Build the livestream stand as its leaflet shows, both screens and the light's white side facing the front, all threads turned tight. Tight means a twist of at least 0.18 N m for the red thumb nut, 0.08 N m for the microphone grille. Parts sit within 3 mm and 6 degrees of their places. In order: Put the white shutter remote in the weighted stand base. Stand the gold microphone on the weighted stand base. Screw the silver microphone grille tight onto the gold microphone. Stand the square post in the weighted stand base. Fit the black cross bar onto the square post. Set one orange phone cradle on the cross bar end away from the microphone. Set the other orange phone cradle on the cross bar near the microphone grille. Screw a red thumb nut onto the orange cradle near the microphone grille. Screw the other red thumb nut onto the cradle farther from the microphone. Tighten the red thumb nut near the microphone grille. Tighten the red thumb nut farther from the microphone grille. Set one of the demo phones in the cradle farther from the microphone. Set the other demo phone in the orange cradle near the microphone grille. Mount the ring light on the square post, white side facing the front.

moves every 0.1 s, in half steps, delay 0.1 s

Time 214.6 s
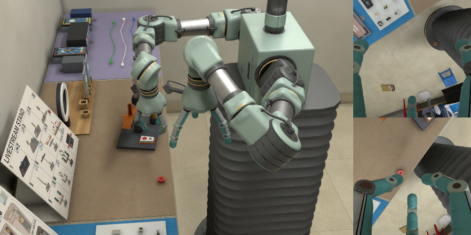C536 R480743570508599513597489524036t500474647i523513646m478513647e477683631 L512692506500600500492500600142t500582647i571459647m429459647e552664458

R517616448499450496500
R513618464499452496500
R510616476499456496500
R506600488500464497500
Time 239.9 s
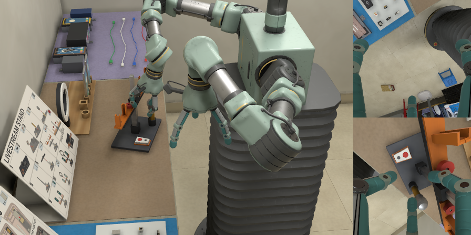C536 R468746615476597509455481587057t500464647i531519647m469518647e479667676 L512692506500600500492500600142t500582647i571459647m429459647e553663458

R478498501
R476498505
R474500501i506502502
R473500500i510503503
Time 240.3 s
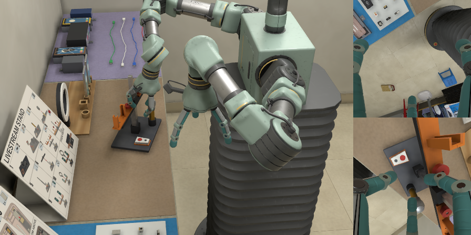C536 R465746615476597509455481587051t500464647i523514644m469518647e479667676 L513692506500600500492500600142t500582647i571459647m429459647e553663458

R477500499i513505504
Ri517508504
Ri518512504
Ri519514504
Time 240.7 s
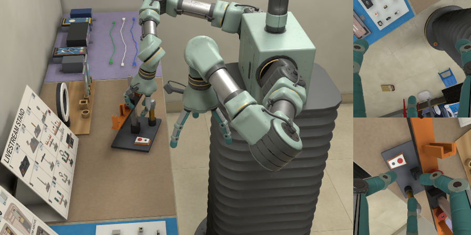C536 R462746613476597509455481587049t500464647i523508644m469518647e479667676 L512692506500600500492500600142t500582647i571459647m429459647e552663458

Ri520515504
R496502508i517518504
Ri510516502
R506500505i503509500
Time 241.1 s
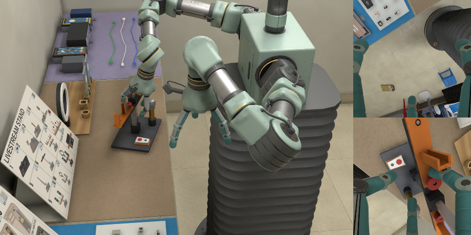C536 R461746614476597509455481587064t500464647i543522648m469518647e479667676 L512692507500600500492500600142t500582647i571459647m429459647e552663458

R514498502i491496499
R518496502i488492499
R520496503i488491498
R521498505i489493498
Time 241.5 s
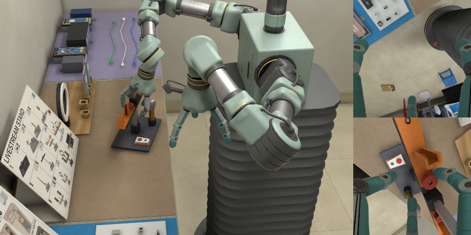C536 R462746614476597509455481587063t500464647i540524648m469518647e479667676 L512692506500600500492500600142t500582647i571459647m429459647e553663458

R523498505500500500500i487492497
R526498506i484491497
R528498505i481491496
R529498506i478491496
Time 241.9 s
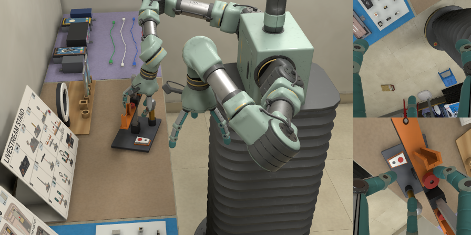C536 R464746614475597509455481587064t500464647i543521648m469518647e479667676 L512692506500600500492500600142t500582647i571459647m429459647e553663458

R530500508i476491495
R530500511i475492495
R523500511i483499496
R519498506i502505502
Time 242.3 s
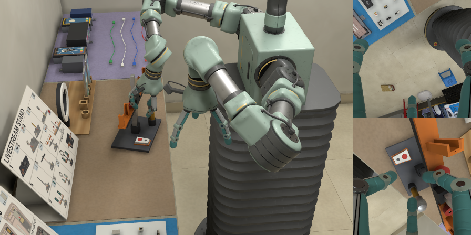C536 R469746615476597509455480587048t500464647i522510643m469518647e479667677 L513692506500600500492500600142t500582647i571459647m429459647e553663458

R517498503i510507504
R518498502i511507504
R518498502i507504501
hold
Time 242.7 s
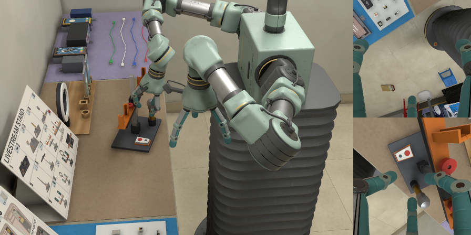C536 R471746615476597509455481587055t500464647i529517647m469518647e479667677 L512692506500600500492500600142t500582647i571459647m429459647e553663458

R508494504
R505486504
R502476503
R501468502
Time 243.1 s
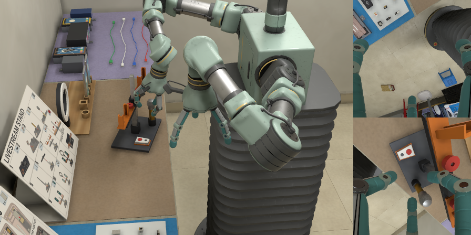C536 R472745616476597509455481587056t500464647i531518646m469518647e479665677 L512692507500600500492500600142t500582647i571459647m429459647e553663458

R501468502
R503476500
hold
R502494503
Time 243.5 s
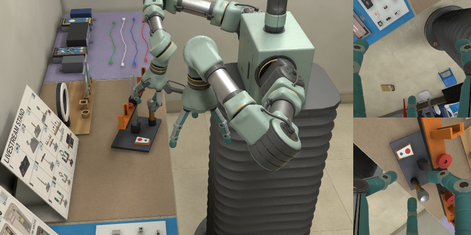C536 R472741615476597509455481587056t500464647i531518646m469518647e480663677 L512692506500600500492500600142t500582647i571459647m429459647e553663458

hold
hold
R498498501
R482498498500504500500
R462498495500508500500
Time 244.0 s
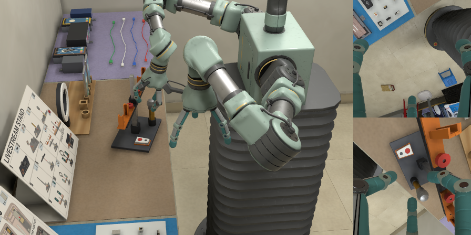C536 R472741616476597509455481587056t500464647i531518646m469518647e480663677 L512692507500600500492500600142t500582647i571459647m429459647e553663458

R448498493500510500500
R443498492500512500500
R440498491500512500500
R443500492498510501500
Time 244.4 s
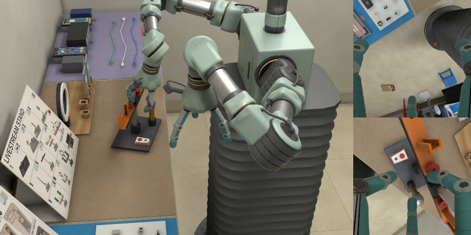C536 R464741614477597511460480590056t500464647i531518646m469518647e479663675 L512692506500600500492500600142t500582647i571459647m429459647e553663458

R459508495498508501500
R479518498
R493526500
R501528502
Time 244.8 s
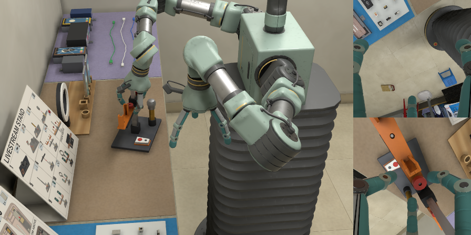C536 R457743613477597511464481591056t500464647i531518646m469518647e479665673 L512692506500600500492500600142t500582647i571459647m429459647e553663458

R504520502
hold
hold
hold
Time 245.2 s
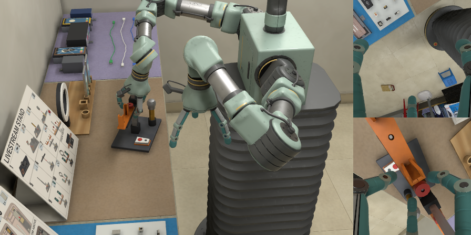C536 R457746613477597511464481591056t500464647i531518646m469518647e478667673 L512692507500600500492500600142t500582647i571459647m429459647e553663458

hold
R512498506
R521498512
R524498520
R520498525
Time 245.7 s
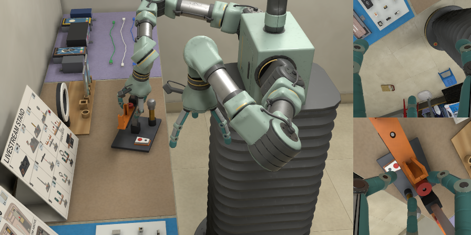C536 R459746613477597511464481591056t500464647i531518646m469518647e478667674 L512692506500600500492500600142t500582647i571459647m429459647e553663458

R517498527
R517498527i498500500
R521498522i496500500
R525498514i494500500
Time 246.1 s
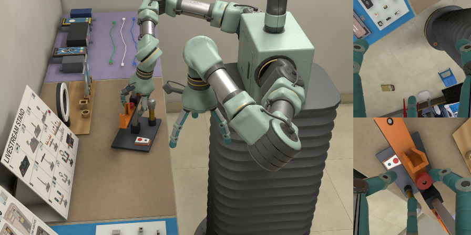C536 R461746617477597511464481591059t500464647i536518647m469518647e479667678 L512692506500600500492500600142t500582647i571459647m429459647e553663458

R529498506i492500499
R532498500i491498499
R530498494i491496498
R525498487i492494498
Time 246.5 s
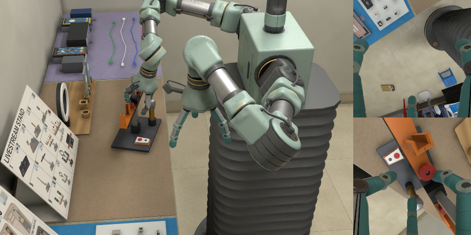C536 R465746618477597511464481591059t500464647i532522647m469518647e480667678 L512692507500600500492500600142t500582647i571459647m429459647e553663458

R513498481i498496499
R502498479i502499500
R491498480i504500501
R484498482i504501501
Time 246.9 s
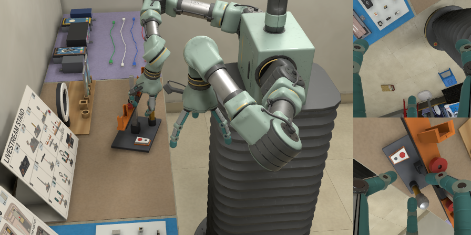C536 R467746615477597511464481591054t500464647i528517646m469518647e479667675 L512692506500600500492500600142t500582647i571459647m429459647e553663458

R481498484i505500501
R478498486i508499501
R473498490i510500502
R469498498i513501503
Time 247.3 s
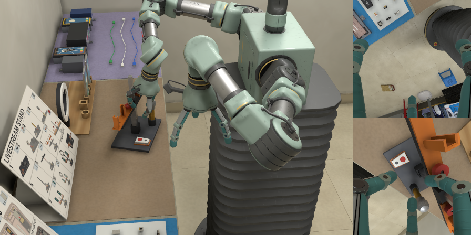C536 R465746613477597512465481592051t500464647i523517645m469518647e478667672 L513692507500600500492500600142t500582647i571459647m429459647e553663458

R468500503i516502503
R469502512i517506504
R481502518i516510503
R497500520i507507501
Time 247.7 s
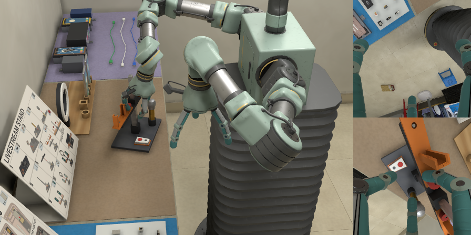C536 R459746612477597511464481591058t500464647i535516647m469518647e478667673 L512692506500600500492500600142t500582647i571459647m429459647e552663458

R511496519i496501499
R515496521i492499499
R516496523
R515498524i495499500
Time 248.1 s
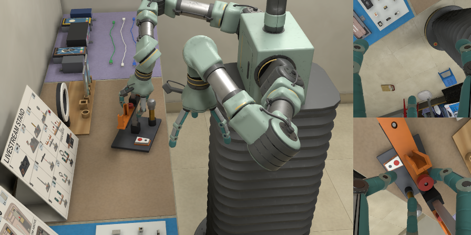C536 R460746615477597511464481591059t500464647i536519647m469518647e479667676 L512692507500600500492500600142t500582647i571459647m429459647e553663458

R519498521i493499499
R523498515
R529498509i492498499
R530498501i491497498
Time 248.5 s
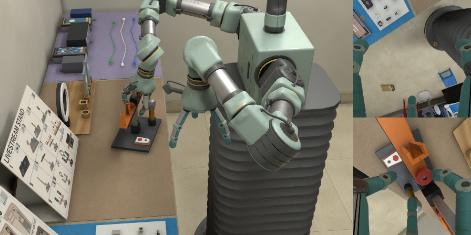C536 R462746618477597511464481591060t500464647i535521647m469518647e480667679 L512692507500600500492500600142t500582647i571459647m429459647e553663458

R531496492i491495498
R526496484i493493498
R513498481i499497500
R501498480i503500501
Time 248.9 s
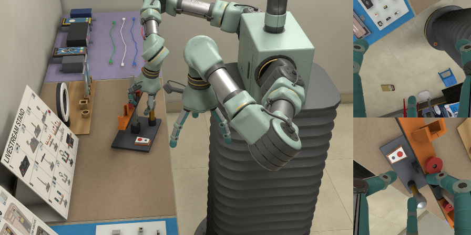C536 R467746617477597511464481591053t500464647i527517646m469518647e479667677 L512692506500600500492500600142t500582647i571459647m429459647e553663458

R492498481i504502501
R486498483i505502501
R481498484i505501501
R477498485i507500501
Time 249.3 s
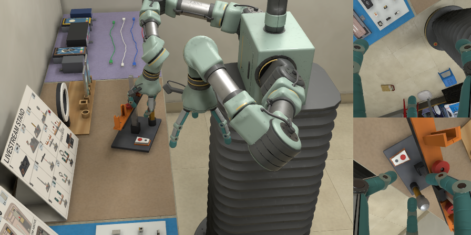C536 R466746614477597512464481591054t500464647i526519646m469518647e478667674 L512692507500600500492500600142t500582647i571459647m429459647e553663458

R473498490i510500501
R470500496i513501502
R469500505i516502503
R468502510i516506504
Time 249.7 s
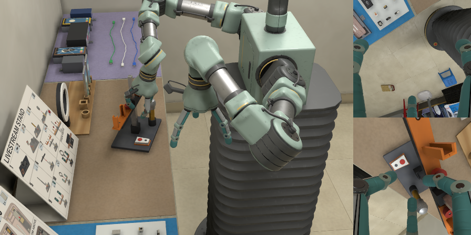C536 R462746611477597511464481591051t500464647i525512644m469518647e478667672 L513692506500600500492500600142t500582647i571459647m429459647e553663458

R472502512i515509503
R479500508i505506501
R488496504i496501500
R496496501i493499499
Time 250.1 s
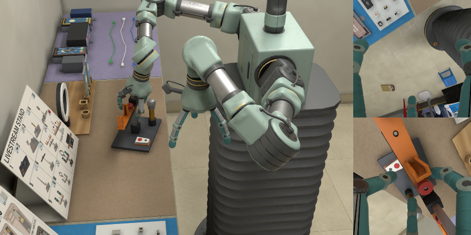C536 R457747613477597511464481591061t500464647i539519648m469518647e478667673 L512692507500600500492500600142t500582647i571459647m429459647e553663458

Ri493498499
Ri496499499
hold
hold
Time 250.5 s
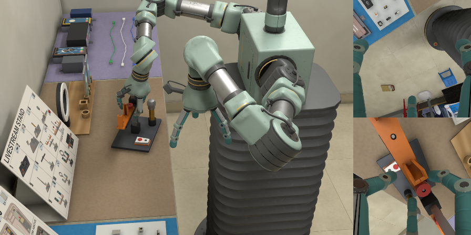C536 R457746612477597511464481591057t500464647i532518647m469518647e478667673 L512692506500600500492500600142t500582647i571459647m429459647e553663458

R510498507
R519498513
R524498520
R521498527
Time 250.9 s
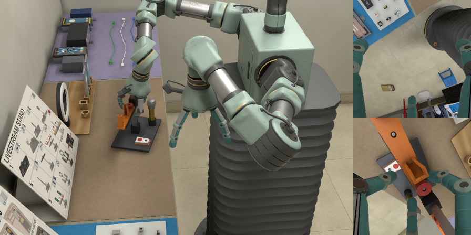C536 R458746613477597511464481591057t500464647i532518646m469518647e478667674 L512692507500600500492500600142t500582647i571459647m429459647e553663458

R518498529
R518498529
R522498524i495501500
R527498518
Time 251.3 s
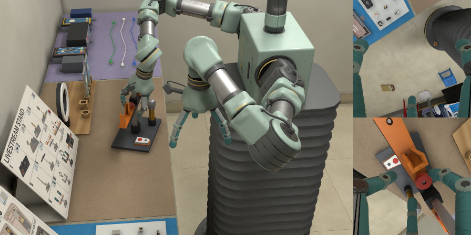C536 R461746617477597511464481591059t500464647i536518647m469518647e480667678 L512692506500600500492500600142t500582647i571459647m429459647e553663458

R530496508i492500499
R533496498i492498499
R530496491i492497499
R526498484i497497499e494508485
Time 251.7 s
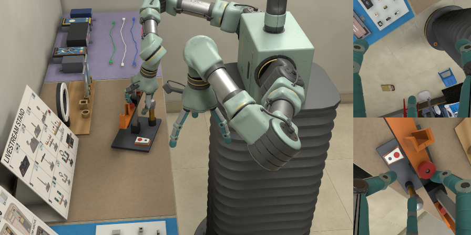C536 R465746619477597511464481591056t500464647i530519647m469518647e480666678 L512692507500600500492500600142t500582647i571459647m429459647e553663458

R513498481i501499500e493508480
R502498479i503500500e493510476
R491498480
R485498479i503500500
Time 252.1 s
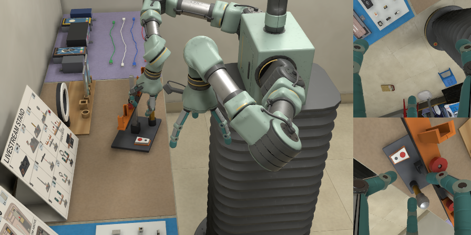C536 R467746615477597511464481591055t500464647i529519646m469518647e479667675 L512692506500600500492500600142t500582647i571459647m429459647e553664458

R479498481i504499501
R476498483i506498501
R470498489i508499502
R467500499i511500502
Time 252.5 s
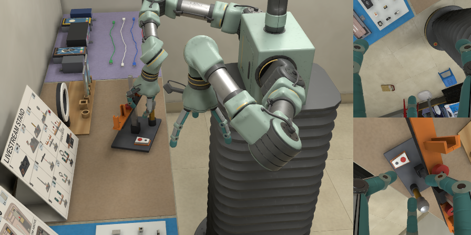C536 R464746612477597512465481591052t500464647i524517645m469518647e478668672 L513692507500600500492500600142t500582647i571459647m429459647e553664458

R467500506i513502503
R469502512i513506503
R473502514i512508502
R481498508i501504500
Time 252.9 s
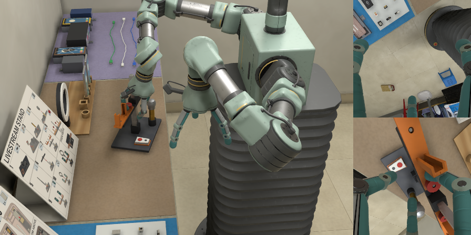C536 R459746612477597511464481591059t500464647i536516647m469518647e478668673 L512692506500600500492500600142t500582647i571459647m429459647e552663458

R491496504i495501499
hold
hold
Ri498499500
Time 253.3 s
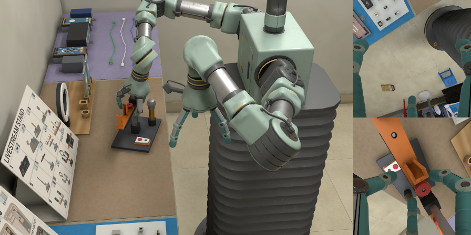C536 R457746613477597511464481591058t500464647i533519647m469518647e478668673 L512692506500600500492500600142t500582647i571459647m429459647e553664458

hold
hold
R499496506499496496500t500503499i497498499m504498499
R496494508500490490500t500510497i488493496m513493496
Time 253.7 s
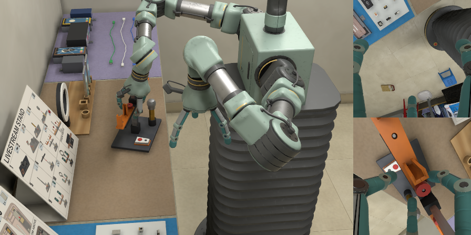C536 R457746613477597511464481591056t500464647i532518647m469518647e478668673 L512692507500600500492500600142t500582647i571459647m429459647e553664458

R493492510500488486500t500502499i497499499m503498499
R491490511500486486500t500510498i487493496m512493496
R490490514500486486500t500499502i501501502m498501502
R490492514500486486500t500503500i496498500m504497500
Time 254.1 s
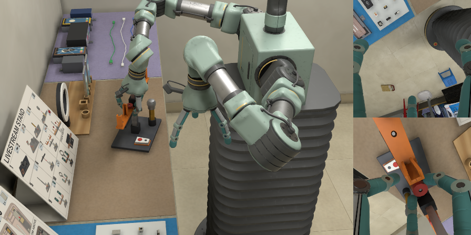C536 R455746614484598510457484589036t500472645i522512644m479512644e479667675 L512692506500600500492500600142t500582647i571459647m429459647e553664458

R492492513498486484500t500512496i485491494m515491494
R493492510498486484500t500525488i470483482m530483481
R496494508t500498502i505503503m495503503
Rm492507504
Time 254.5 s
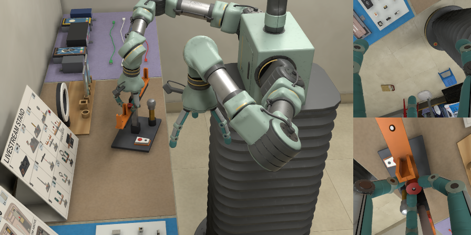C536 R454745616492599509448488585019t500483642i517507643m484507643e479667676 L512692507500600500492500600142t500582647i571459647m429459647e553664458

Rt500489505i508508504m491508504
Rt500500502i499501502m501501502
Rt500511500i491495500m508496500
Rt500505498i493496497m506496497
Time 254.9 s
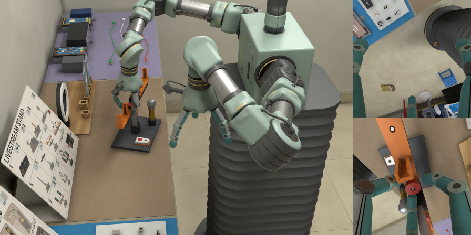C536 R454744616493599508447489584035t500475647i522513647m479513647e479667676 L512692506500600500492500600142t500582647i571459647m429459647e553664458

Rt500515493i481488489m519488489
Rt500524486i470482478m529483479
R501496502t500531482i464479471m535480473
Ri463479470m532482474
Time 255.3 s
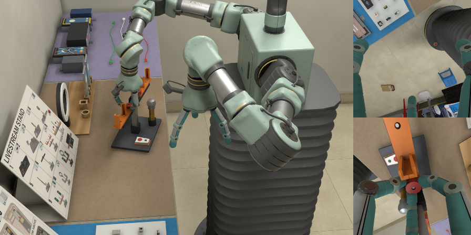C536 R454745616493599508447489584019t500482645i518510646m487506644e479667676 L512692507500600500492500600142t500582647i571459647m429459647e553664458

Ri462477469m530487477
Rt500526483i465471467m530493479
Rt500522486i472463468m526502485
Rt500522486i477459468m525505486
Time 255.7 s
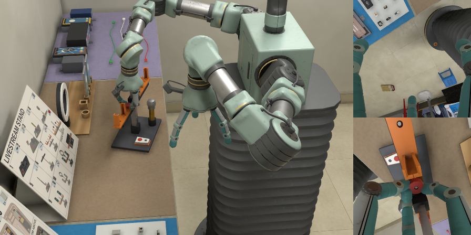C536 R454745616494599508447490584013t500488642i504521643m492493639e479668676 L512692506500600500492500600142t500582647i571459647m429459647e553664458

Ri481458471m525507487
R500492503500502503500t500522485i481457470m526509487
R500492503496512505500i482455469m526511487
R500492503494526509500t499522485i482454468m526512488
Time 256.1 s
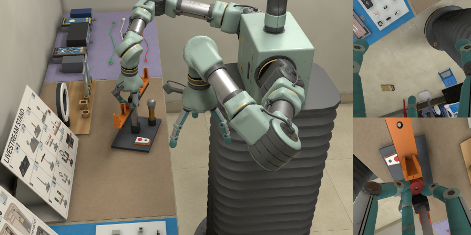C536 R454745616493599508448490585013t500488642i505521644m493493639e479668676 L512692507500600500492500600142t500582647i571459647m429459647e553664458

R500492503493536510500t499523485i482453467m526514488
R502494503491542511500t499523484m526515488
R502494503491542511500t499523484m526517488
R503494505488544511500t499522485m527517488
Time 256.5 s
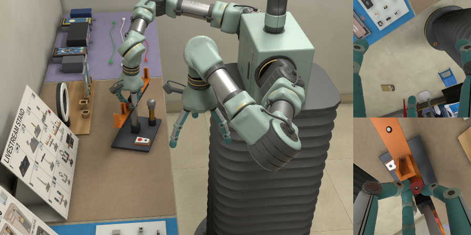C536 R454745616489599505468492594013t500489642i505521644m493494640e479669679 L512692506500600500492500600142t500582647i571459647m429459647e553664458

R503494505488542511500t499519487i485454471m524518490
R505494504488542511500t499522485i482453467m528516487
R506494505487542509500t499522485
R506494505487544509500t499522485
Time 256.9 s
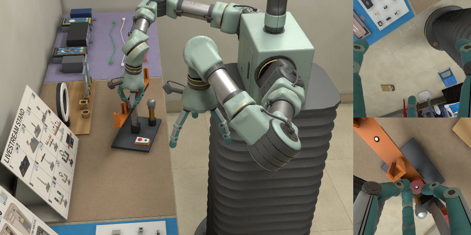C536 R454745616484599501491497600013t500488642i507521644m493494640e480672682 L512692506500600500492500600142t500582647i571459647m429459647e553664458

R506496505486544508500t499522485
R506496505487540506500t499522485
R505496507491530504500t499522485
Rt499522485
